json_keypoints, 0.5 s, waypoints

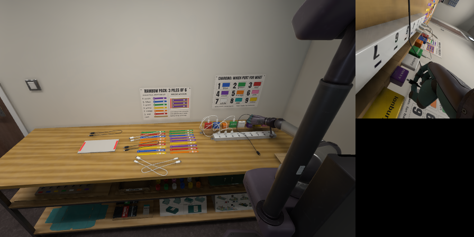R 777 -99 112, 96 10 -28, -10 99 -1, 0, tips 19 36 106, 19 56 108, 6 45 62, -11 44 55, -22 42 51. Base. Camera -391 468 823, 85 2 -52, 2 -100 0
{"arm": {"points": [662.7, -110.1, 145.9, 778.4, -108.6, 112.4, 776.4, -88.7, 112.3], "thumb": [18.6, 36.0, 106.2], "index": [19.2, 56.4, 108.1], "middle": [6.4, 44.9, 62.0], "ring": [-10.5, 43.5, 55.4], "little": [-22.0, 42.0, 50.5]}, "base": [0.0, 0.0, 0.000]}

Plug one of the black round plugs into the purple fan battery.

{"arm": {"points": [663.8, -109.0, 142.3, 779.5, -107.7, 108.8, 777.5, -87.7, 108.6], "thumb": [19.4, 44.3, 102.1], "index": [20.5, 47.4, 102.9], "middle": [6.4, 45.0, 61.9], "ring": [-10.1, 43.3, 55.6], "little": [-21.5, 41.9, 50.6]}, "base": [-0.1, 0.1, 0.000]}
